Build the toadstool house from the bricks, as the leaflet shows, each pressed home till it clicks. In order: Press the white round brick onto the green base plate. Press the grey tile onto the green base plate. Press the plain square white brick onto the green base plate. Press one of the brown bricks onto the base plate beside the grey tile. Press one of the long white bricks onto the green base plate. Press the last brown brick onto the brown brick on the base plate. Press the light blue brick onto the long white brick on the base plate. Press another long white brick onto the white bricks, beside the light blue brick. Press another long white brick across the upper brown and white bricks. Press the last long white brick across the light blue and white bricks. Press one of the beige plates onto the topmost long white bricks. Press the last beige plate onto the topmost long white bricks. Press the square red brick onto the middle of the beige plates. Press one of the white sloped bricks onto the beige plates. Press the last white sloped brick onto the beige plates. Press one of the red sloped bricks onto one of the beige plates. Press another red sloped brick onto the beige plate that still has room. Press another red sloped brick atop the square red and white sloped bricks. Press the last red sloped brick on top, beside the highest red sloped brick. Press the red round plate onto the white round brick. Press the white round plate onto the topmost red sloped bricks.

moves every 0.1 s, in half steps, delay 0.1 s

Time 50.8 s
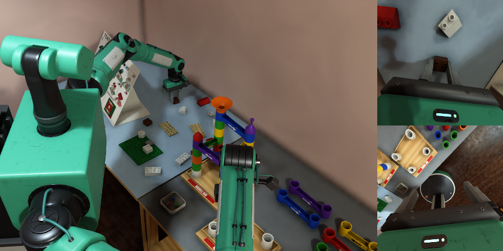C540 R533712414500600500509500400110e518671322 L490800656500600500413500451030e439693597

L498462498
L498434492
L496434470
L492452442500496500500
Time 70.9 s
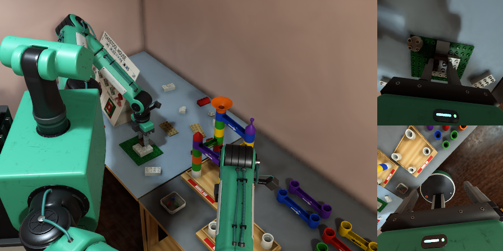C540 R533712414500600500509500400110e518671323 L459793572500600500562501421030e396674595

L499500496
L495500497
L494500501
L496500501
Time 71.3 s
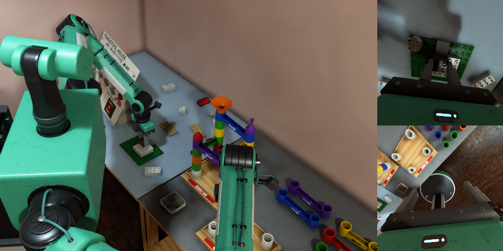C540 R533712414500600500509500400110e518671323 L459793572500600501562501421030e396675595

L498504498
L499520496
L499534496
L499530496
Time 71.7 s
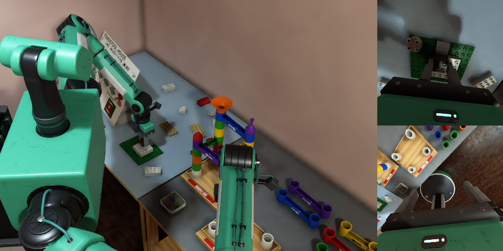C540 R533712414500600500509500400110e518671323 L459794572500600501562501421030e397675596

hold
hold
hold
L498514498
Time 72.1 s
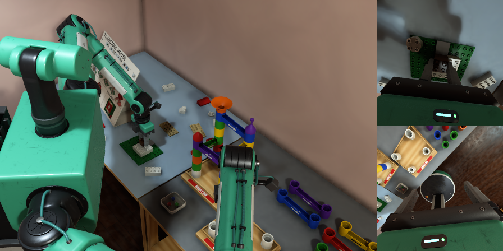C540 R533713413500600500509500400110e518671323 L459794572500600501562501421030e397675596

L497500497
L499498496
L499498496498500498511
hold
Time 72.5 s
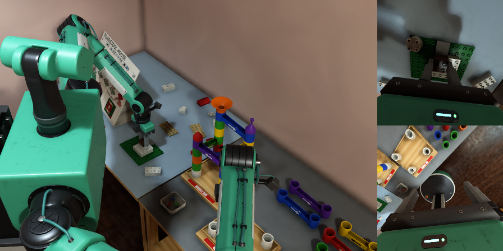C540 R533713414500600500509500400110e518671323 L459794572500600501562501421030e397675596

L498498498500500500500
hold
L500492498
L498462498
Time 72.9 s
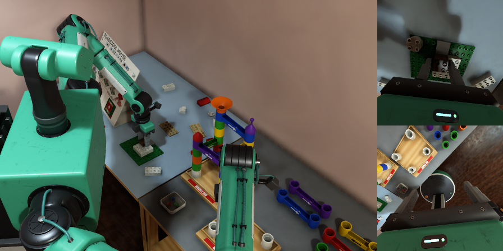C540 R533712414500600500509500400110e518671323 L459794572500600500562500422041e397675596

L496430499500502500500e447484483
L486430503500508500500
L472448512500514500507
L447470528500516500500
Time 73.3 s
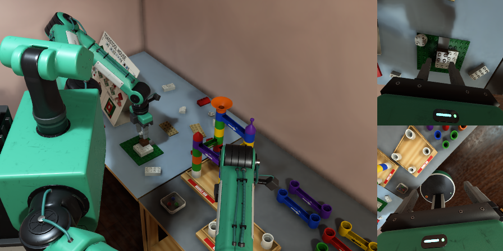C540 R533712414500600500509500400110e518671322 L458783572500600500560500420041e387671592

L425484541500516500500
L412496548500518500500e436462461
L410502548500518500500e443468461
L410508548500516500500
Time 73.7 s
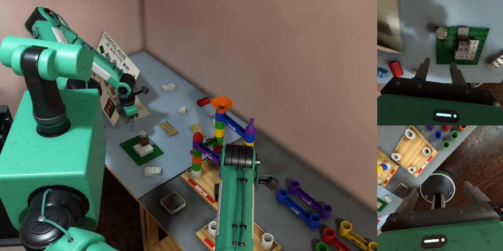C540 R533712414500600500509500400110e518671323 L443779581500600500549500413048e374663585

L410508548500516500500
L412508548500516500500
L410508548500518500500e469478472
L410508548502518500500
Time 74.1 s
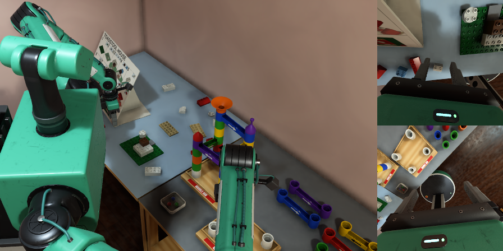C540 R533712414500600500509500400110e518671323 L422781593500600500536500407048e366655578

L410508548502516500500
L410510548500516500500e477500480
L412512548500518500500e471510478
L419516544500518500500e474522483
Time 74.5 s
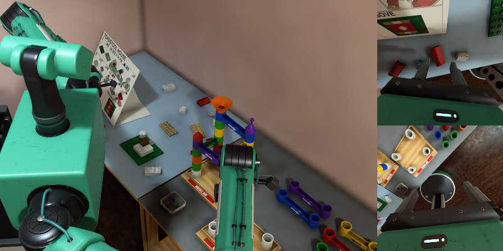C540 R533712414500600500509500400110e518671323 L402784604500600500525500403048e359653572

L428522538500518502500e479528490
L449528527502518502500e487528497
L470530515502516500500e497526505
L489518504e501516506
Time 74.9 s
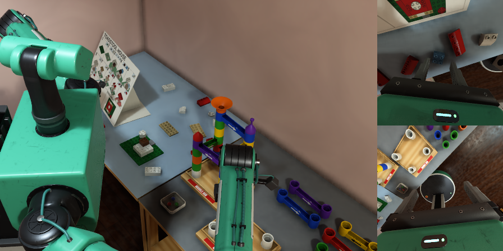C540 R533712414500600500509500400110e518671323 L389790611500600500511500401048e354659569

hold
L500498498500502500500
hold
hold
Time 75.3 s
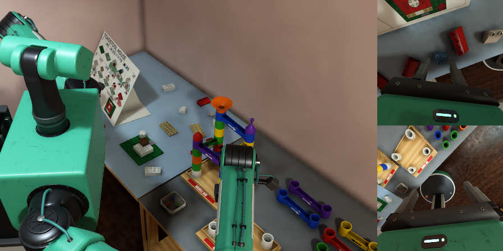C540 R533712414500600500509500400110e518671323 L388791612500600500508500400048e354661570

L498512498
L498526500500502500500
L498536500
L500536500
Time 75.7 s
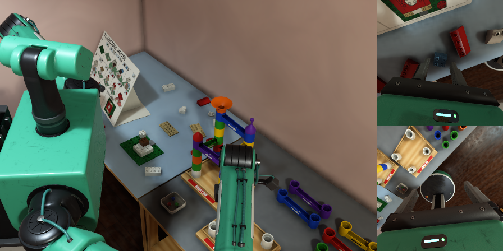C540 R533712414500600500509500400110e518671323 L388795612500600500507500400048e355663571

L500524498
L498512498
hold
hold
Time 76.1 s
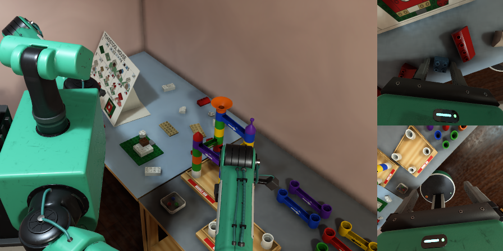C540 R533712414500600500509500400110e518671323 L388800612500600500507500400048e357667573

L500498498502500500471
L500498498
hold
hold
